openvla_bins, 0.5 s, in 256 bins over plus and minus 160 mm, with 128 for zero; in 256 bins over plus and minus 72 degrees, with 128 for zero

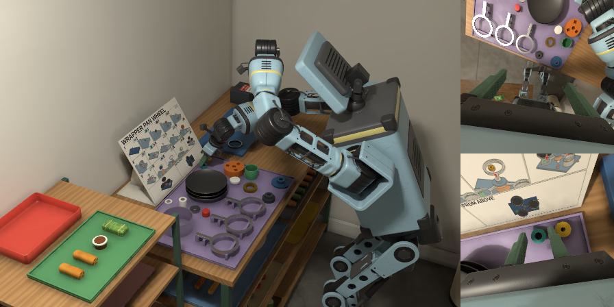R -114 30 2422, -42 63 65, 44 -48 76, 39. L 119 -176 2002, -1 84 54, 29 -52 81, 110. Base. Camera 2193, 0 -84 -54

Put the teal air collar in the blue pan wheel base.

128 137 134 128 128 128 90 128 128 128 128 128 128 255 128 128 128
